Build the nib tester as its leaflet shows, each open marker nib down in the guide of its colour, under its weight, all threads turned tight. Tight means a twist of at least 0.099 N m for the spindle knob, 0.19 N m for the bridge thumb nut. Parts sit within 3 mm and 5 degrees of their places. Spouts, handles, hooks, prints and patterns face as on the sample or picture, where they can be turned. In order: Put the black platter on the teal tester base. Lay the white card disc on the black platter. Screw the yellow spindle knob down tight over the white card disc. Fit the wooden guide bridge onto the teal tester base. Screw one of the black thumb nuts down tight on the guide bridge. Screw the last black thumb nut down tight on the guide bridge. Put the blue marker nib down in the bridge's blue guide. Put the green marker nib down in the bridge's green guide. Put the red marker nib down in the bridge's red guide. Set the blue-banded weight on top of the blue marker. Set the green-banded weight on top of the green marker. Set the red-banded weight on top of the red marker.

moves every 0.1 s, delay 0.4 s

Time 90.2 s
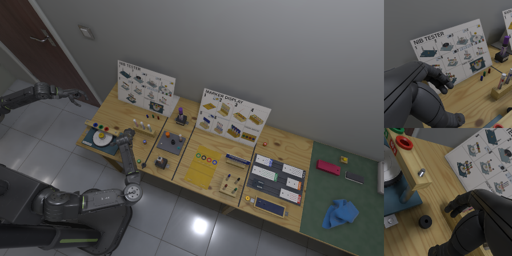C564 R396826391499600499487501599062t513503605i520577606m505577605r492534556l482533550e420781296 L336767425547582468445499416041t513487605i520434606m505434605r491466555l482468550e236747387

R499501501 L498496500
hold
hold
hold
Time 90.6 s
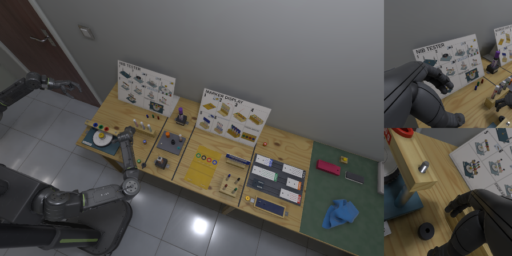C564 R395832397500600500485500599063t513502605i520577606m505577605r492534556l482533550e417784301 L332759430552577463442500419041t513487605i520434606m505434605r491466555l482468550e235747387

hold
hold
R501499499 L501500499
hold
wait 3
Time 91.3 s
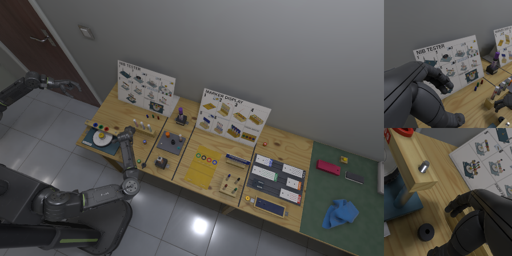C564 R395832397500600500485500599063t513502605i520577606m505577605r492534556l482533550e417784301 L332759430552576462442500419041t513487605i520434606m505434605r491466555l482468550e235747387

R497505499t500503500i500497500m500496500
R495511499t500504500i500496500m500495500
R494518498500500499500m500495500
R495520498t500504500i500496500m500495500
R496520498t500504500i500496500m500495500
